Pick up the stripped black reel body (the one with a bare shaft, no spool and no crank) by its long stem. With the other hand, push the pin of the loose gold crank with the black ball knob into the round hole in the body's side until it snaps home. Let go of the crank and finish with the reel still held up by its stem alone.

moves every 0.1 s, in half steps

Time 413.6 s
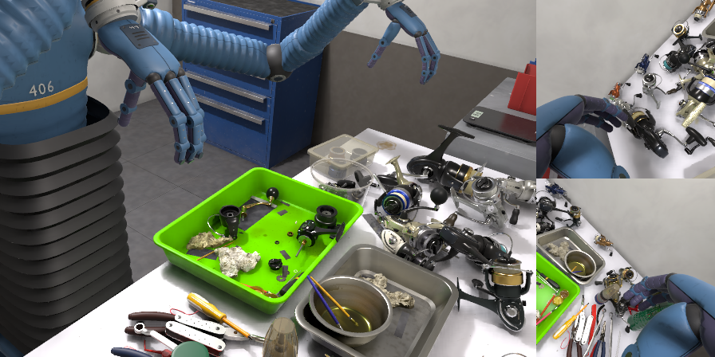C531 R467572402500600500579500439116t515473639i523611642m506611642r489611637e376586341 L587583530500600500421500561116t515527639i523389642m506389642r489388637e519610622

R497498501 L497496501
hold
Lr500512501
R496496498 L496494498r499550491
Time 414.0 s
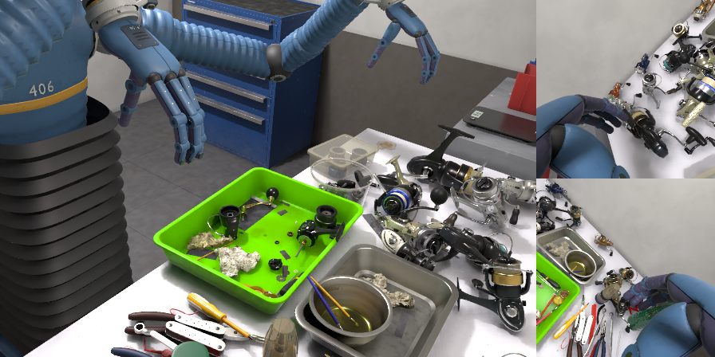C531 R468572402500600500579500439116t515473639i523611642m506611642r489611637e376586341 L587583530500600500421500561116t515527639i523389642m506389642r489397638e519610622

Li501500500r500572464
Lr502560437
Lr502528446
hold
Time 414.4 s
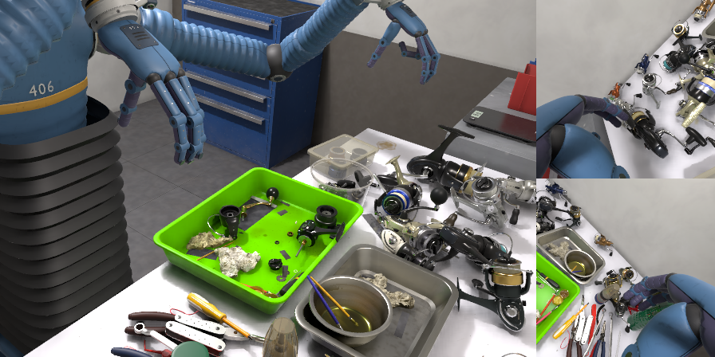C531 R468572401500600500579500439116t515473639i523611642m506611642r489611637e376586341 L587583530500600500421500561116t515527639i524389642m506389642r491469575e519610621

Lr501500492
hold
R503500504498498499500t500503501i500496500m500496500r500496500 L493498496t500497501i500504500m500504500
R509504509497492496500t500506502i500493500m500493500r500493500e498492499 L484502491500498500500t500493502i500507500m500507500
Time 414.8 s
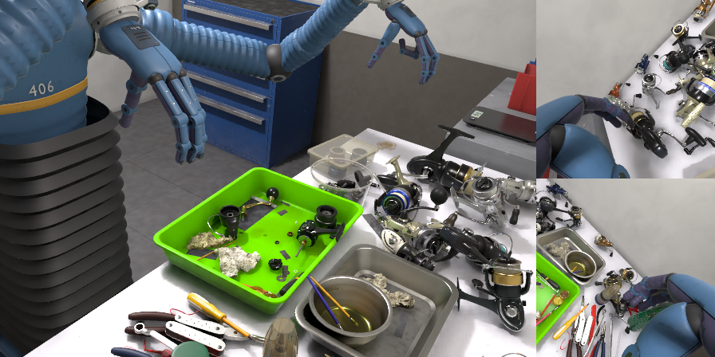C531 R468573402500600499580499440116t515475639i523608642m506609642r489609637e376586341 L586583529500600500420500561116t515526639i524392642m506391642r491469571e519610621

R520514518494484494500t500509502i500490500m500490500r500490500e489478494 L471508482500494500500t500491502i500510500m500510500
R532524524490476493500t500510501i500490500m500490500r500490500e484466491 L455512474502490501500t500489502i500510500m500510500
R540532531487470491500t500509503i500490500m500489500r500489500e493478496 L445514466504488502500t500491503i500510500m500511500
R546536534488466489500t500509501i500490500m500489500r500489500e505506503 L441518462503488504500t500490502i500510500m500511500e500492504
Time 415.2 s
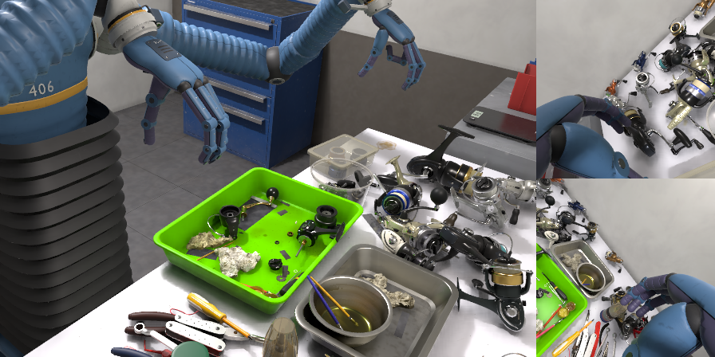C531 R476579407506599492590491456093t515486643i523595642m506595642r490595637e374580340 L577587523499600501416498555093t515513643i524405642m506405642r491469571e518612621

R549538535488464489500t500511500i500489500m500489500r500489500 L440518459503490504500t500489500i500511500m500511500e500484513
R549538535489464487500t500512500i500489500m500490500r500490500 L438518462504490502500t500489499i500511500m500510500e503486504
R549536535489464487500t500504500i500489500m500490500r500490500 L439518461501488503500i500511500m500510500e504484502
R549534535489464487500t500503500i500490500m500489500r500490500e524556515 L438518462501488503500t500498500i500510500m500511500e505490496
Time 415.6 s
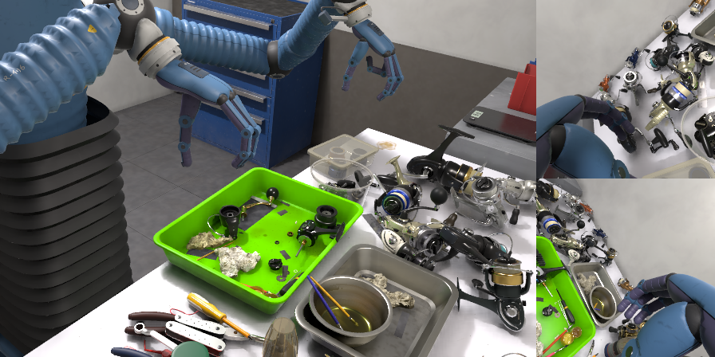C531 R488587414517598486597481482071t515495645i523581642m506581642r490582637e377585342 L565591515497600503412496547070t515504646i524419642m506419642r491469571e519608623

R548536537487464486500t500504498i500490500m500489500r500489500e523560517 L439518465503488504500t500497498i500511500m500511500e508490493
R547538534489466487500t500507499i500489500m500489500r500489500 L440522463503488504500t500495498i500511500m500511500e509486491
R547534534489466487500t500506501i500489500m500490500r500489500 L442520464501490503500t500495500i500511500m500510500e508480493
R546534536488464489500t500507501i500489500m500489500r500489500 L441520466501490503500t500493501i500510500m500511500e510482490
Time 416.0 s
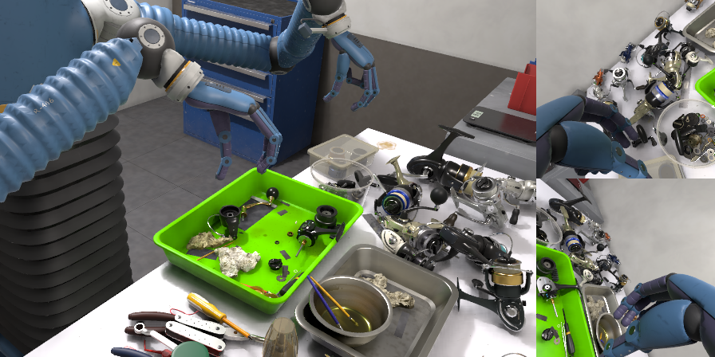C531 R500595422529594482596473510050t515502643i523567642m506567642r490567637e382594345 L552597508495600504408493540049t515498643i524433642m506433642r491469571e520604622

R546538536486464488500t500509501i500495500m500495500r500495500 L441520466501488503500t500491501i500505500m500505500e512484486
R546538534486464488500t500511501i500496500m500496500r500497500 L441520466501488503500t500489501i500504500m500504500e513478484
R546536534488466489500t500511501r500499500 L441520466501488503500t500489501e513474484
R546538534488466489500t500511500i500499500 L441522466501488503500t500489500e515482476
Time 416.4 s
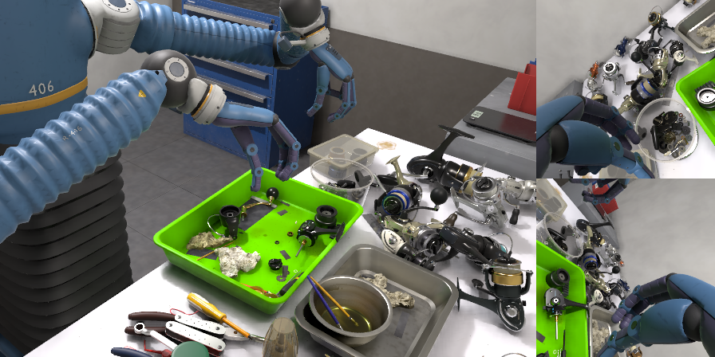C531 R511603429540590482588468536031t515515645i523561642m506562642r490563637e385600347 L540602501493600505405492531031t515485644i524439642m506438642r491469571e523599619

R546538534486466488500t500503500i500497499m500498499 L442522464501488503500t500496500i499503499m500503499r500500499e518482471
R546540534486464488500t500513501i499492497m500496498 L442522464501488503500t500487501i499507498m500507497r500499497e519476469
R546538534486464488500t500501500i500501500m500501500 L441522466501488503500t500499500i500499500m501500500r499500500e519470469
R547540532486466488500t500504500i500501500m500500501 L439522465500488504500t500495500i501500500m501500500r500500501e519470465
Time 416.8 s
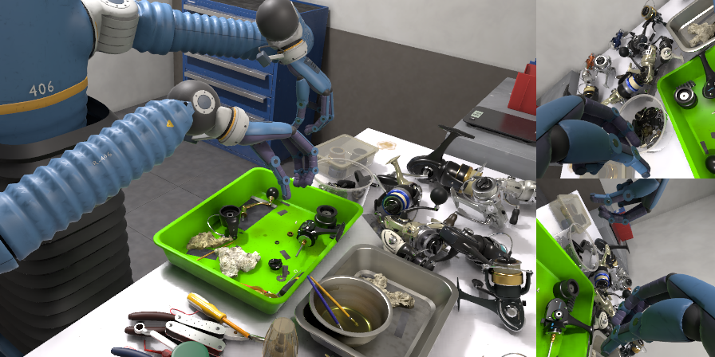C531 R522612436552584484572468561021t515523645i523558641m506560641r490562637e389603350 L528608494490599505403490522020t515476645i523441641m506442641r491468570e527594613

R548542533486466488500t500497499i501505502m500502501 L439522465500488504500t500503499i501496501m500496502e520470463
R548540533487466486500i500502501 L440522463501488503500e521468457
R547538532489466487500 L442522464504488502500e523466453
R545534531489468487500 L443522467503490504500e520464454
